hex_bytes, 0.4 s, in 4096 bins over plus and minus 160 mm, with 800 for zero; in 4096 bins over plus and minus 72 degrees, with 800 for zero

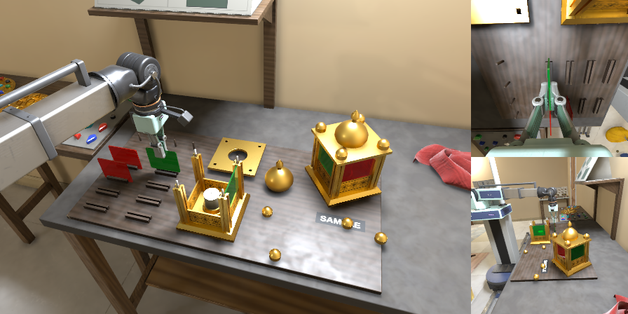R -226 563 657, 0 100 0, -28 0 -96, 2. Camera 659, -4 67 74, 100 6 0

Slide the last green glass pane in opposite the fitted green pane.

8F58C85768038005AFFFF
